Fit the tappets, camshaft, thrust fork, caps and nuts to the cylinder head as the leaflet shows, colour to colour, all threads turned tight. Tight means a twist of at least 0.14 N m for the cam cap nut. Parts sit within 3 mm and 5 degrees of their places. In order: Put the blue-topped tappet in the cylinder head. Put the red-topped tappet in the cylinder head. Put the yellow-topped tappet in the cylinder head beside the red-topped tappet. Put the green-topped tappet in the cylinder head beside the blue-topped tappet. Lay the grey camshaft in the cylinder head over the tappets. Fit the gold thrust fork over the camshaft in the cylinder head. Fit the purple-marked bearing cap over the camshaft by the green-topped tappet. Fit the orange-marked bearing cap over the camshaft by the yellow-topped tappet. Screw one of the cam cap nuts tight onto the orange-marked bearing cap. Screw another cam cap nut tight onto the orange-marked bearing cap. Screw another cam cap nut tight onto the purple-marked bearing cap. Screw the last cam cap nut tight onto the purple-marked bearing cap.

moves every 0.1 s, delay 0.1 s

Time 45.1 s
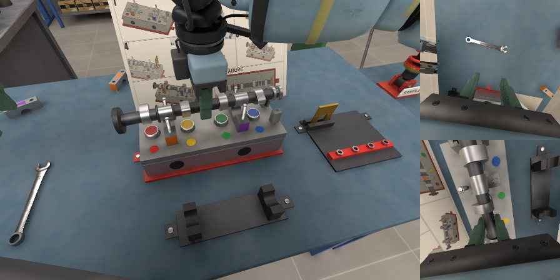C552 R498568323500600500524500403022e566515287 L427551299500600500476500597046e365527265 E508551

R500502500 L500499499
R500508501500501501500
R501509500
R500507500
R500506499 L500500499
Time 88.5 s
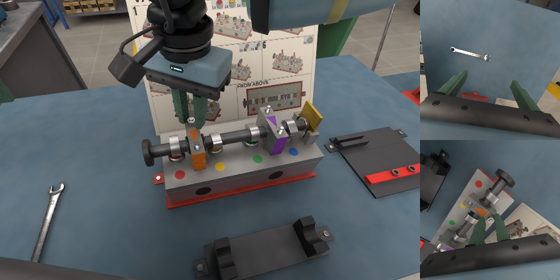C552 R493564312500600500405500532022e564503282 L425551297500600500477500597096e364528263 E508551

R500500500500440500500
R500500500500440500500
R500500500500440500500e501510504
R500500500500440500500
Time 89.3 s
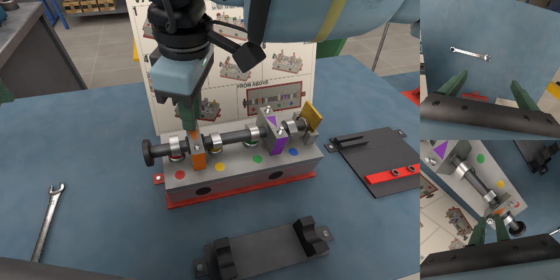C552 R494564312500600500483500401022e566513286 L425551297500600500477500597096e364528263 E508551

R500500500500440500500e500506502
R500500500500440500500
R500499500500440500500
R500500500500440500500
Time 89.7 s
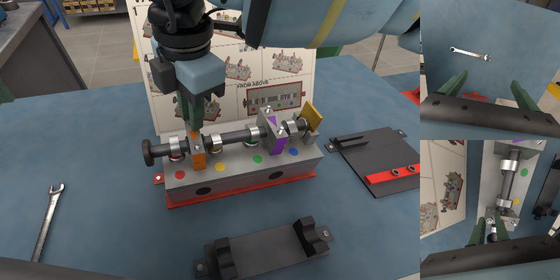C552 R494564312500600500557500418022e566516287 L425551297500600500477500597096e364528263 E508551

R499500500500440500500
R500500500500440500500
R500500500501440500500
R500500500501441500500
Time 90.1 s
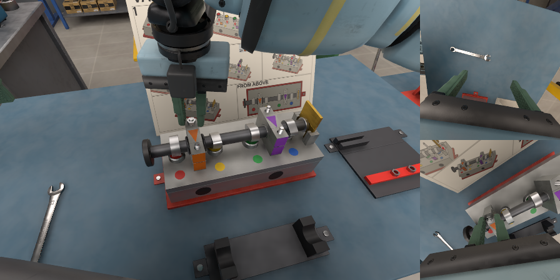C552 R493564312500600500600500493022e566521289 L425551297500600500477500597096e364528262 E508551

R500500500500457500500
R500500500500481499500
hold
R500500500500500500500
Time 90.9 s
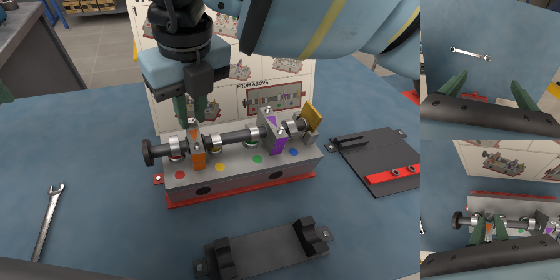C552 R493564312500600500587500549014e565524289 L425551297500600500477500597096e364528262 E508551

R500500500500545500500
R500500500500554500500
R501500500500559500500
R501500500500560500500e502490497
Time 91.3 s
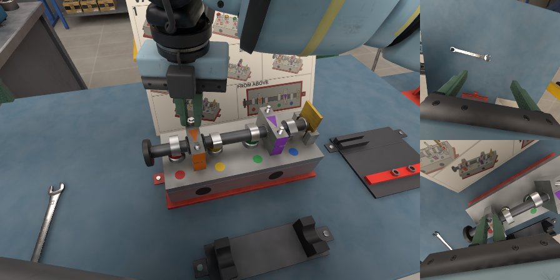C552 R493564312500600500598500482013e565521289 L425551297500600500477500597096e364528263 E508551

R501501500500560500500
R501501500500560500500
R501501500500560500500
R501501500500560500500e502489496
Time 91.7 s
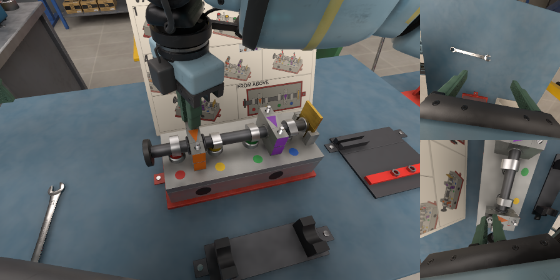C552 R493564312500600500558500418013e565517288 L425551297500600500477500597096e364528263 E508551

R502501500500560500500
R502501500500561500500
R502501500500561500500
R502501499500560500500e499487495
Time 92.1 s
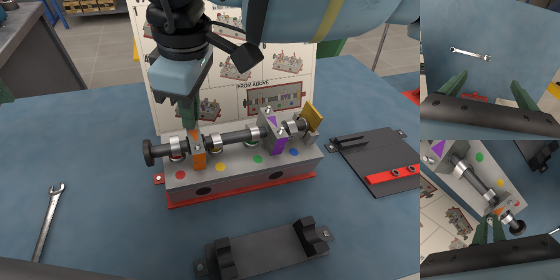C552 R493564312500600500461500408013e565513286 L425551297500600500477500597096e364528263 E508551

R502501499500560500500
R502501499499560500500
R502501499499560500500
R502501499499560499500e496484493
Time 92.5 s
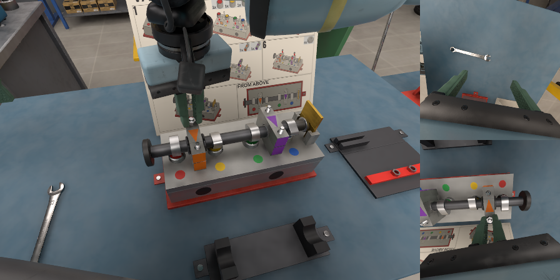C552 R493564312499600500404499472013e565508284 L425551297500600500477500597096e364528262 E508551

R502501499499560499500
R502501499500560499500
R502502499500560499500
R501502499499560499500
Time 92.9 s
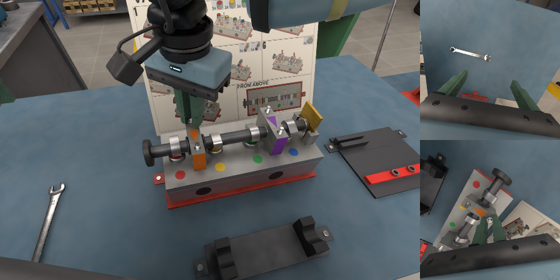C552 R493564312499600500418499557013e564502281 L425551297500600500477500597096e364528263 E508551

R501502499499560500500
R501502499500560500500e491483489
R502502500500543499500
R501502500500518499500
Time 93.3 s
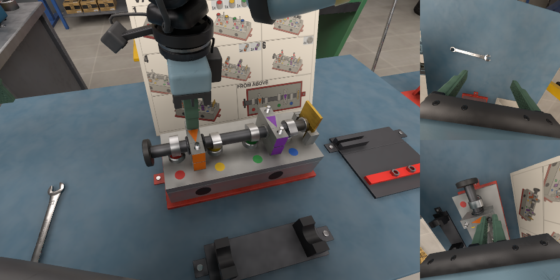C552 R493564312499600500482500598013e561495277 L425551297500600500477500597096e364528263 E508551

hold
hold
R501502500500482499510
R501502500500463499509
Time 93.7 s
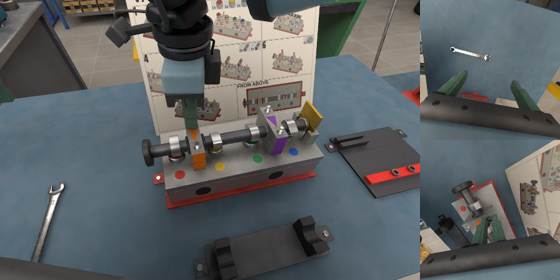C552 R493564312500600500496500600013e560493276 L425551297500600500477500597096e364528263 E508551

R500501500499450500500
R500500500500443500500
R500500500500440500500
R500499499500440500500
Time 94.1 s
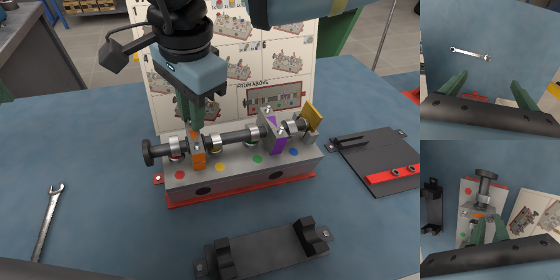C552 R493564312500600500428500569022e562499280 L425551297500600500477500597096e364528262 E508551

R500499500500440500500e504512506
R500500500500440500500
R499501500500440500500
R499500500500440500500
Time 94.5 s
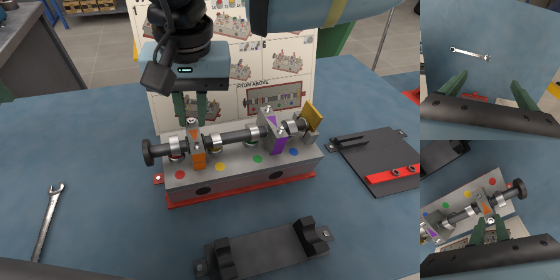C552 R493564312500600500401500487022e564505283 L425551297500600500477500597096e364528263 E508551

R500500500500440500500
R500500500500440500500e502510504
R500500500500440500500
R500500500500440500500
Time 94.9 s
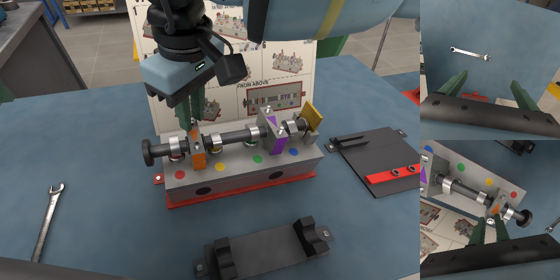C552 R493564312500600500438500421022e565511285 L425551297500600500477500597096e364528263 E508551

R500500500500440500500
R500500500500440500500
R500500500500439500500e501507502
R500500500500439500500
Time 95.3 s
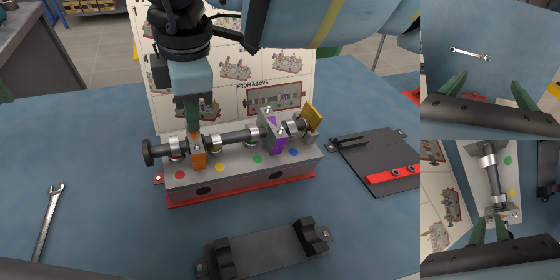C552 R493564312500600500523500403022e566516287 L425551297500600500477500597096e364528262 E508551

R500500500500440500500
R499500500500440500500
R500500500500440500500
R500500500500440500500
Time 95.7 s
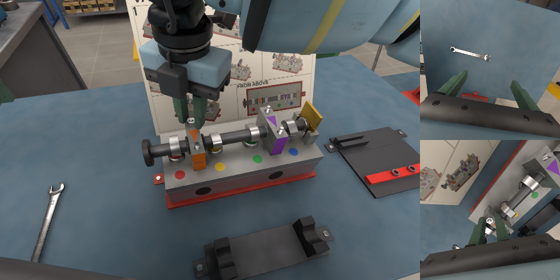C552 R493564312500600500595500468022e566520288 L425551297500600500477500597096e364528262 E508551

R500500500500440500500
R499500500500444500500e498503501
R500500500501465500500
R500500500501487500500
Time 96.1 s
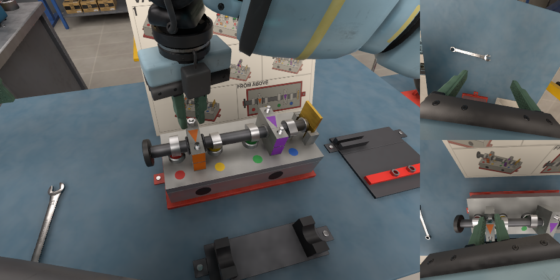C552 R493564312500600500591500541022e565523289 L425551297500600500477500597096e364528262 E508551

hold
hold
R500500500499518500479
R500500500499537500500
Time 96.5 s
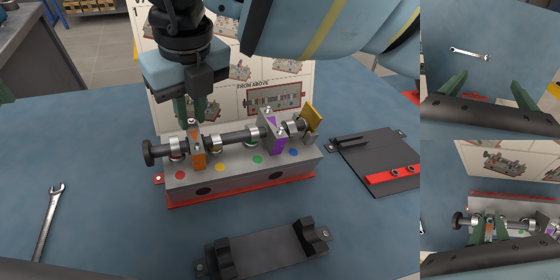C552 R493565312500600500586500552022e566523289 L425552297500600500477500597096e364528262 E508551

R500500500500550500500
R500500500500556500500
R500500500500559500500
R501500500500560500500e501489497
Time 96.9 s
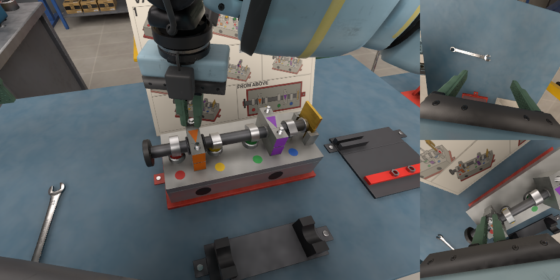C552 R493565312500600500599500487013e566521289 L425552297500600500477500597096e364528263 E508551

R501500500500561500500
R501500500500561500500
R501500500500560500500
R501501500500560500500
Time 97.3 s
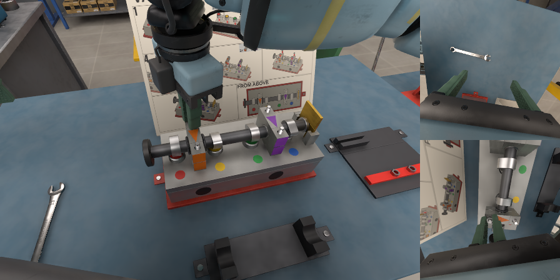C552 R493564312500600500552500414013e566517287 L425551297500600500477500597096e364528263 E508551

R501501500500560500500e500488496
R501501500500560500500
R501501500500560500500
R501501500500560500500
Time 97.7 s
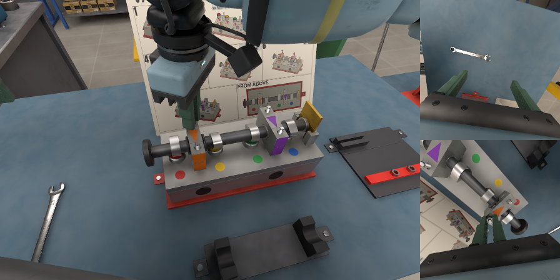C552 R493564312500600500456500410013e565513286 L425551297500600500477500597096e364528263 E508551

R501501500500560500500
R501501500500561500500e498486494
R501501500500561500500
R501501500500560500500
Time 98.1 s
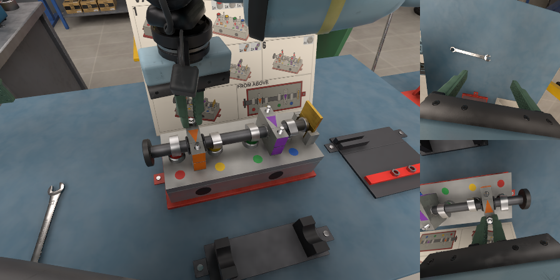C552 R493564312500600500405500468013e565508284 L425551297500600500477500597096e364528263 E508551

R501501500500560500500
R502501500500560500500e495483492
R502501500500560500500
R502501500499560499500
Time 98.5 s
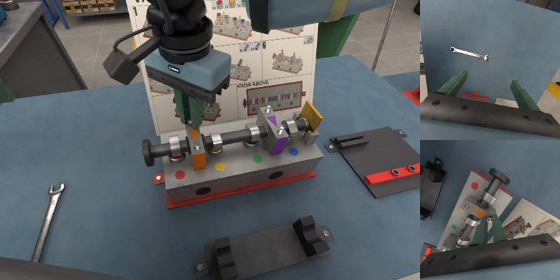C552 R493564312499600500416499554013e563502281 L425551297500600500477500597096e364528263 E508551

R502502500499560499500
R502502500500556499500
R502502500500536499500
hold
